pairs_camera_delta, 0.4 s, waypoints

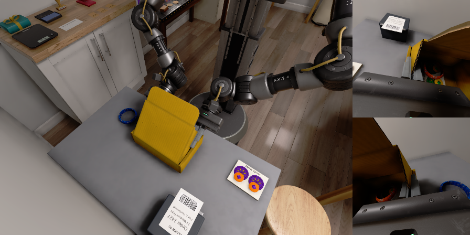R -116 1 682, -55 79 -28, -83 -45 34, 3. L 51 87 611, -50 87 -3, -82 -46 35, 3. Base. Camera 640, -2 -58 -82

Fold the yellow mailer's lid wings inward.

R: position x=-1 y=+3 z=+2 rotation rx=+0.4 ry=+0.1 rz=-0.3 grip=+2 | L: position x=-1 y=+2 z=+0 rotation rx=+0.1 ry=+0.1 rz=-0.7 grip=+22 | base forward=+0 left=+0 turn_left=+0.0
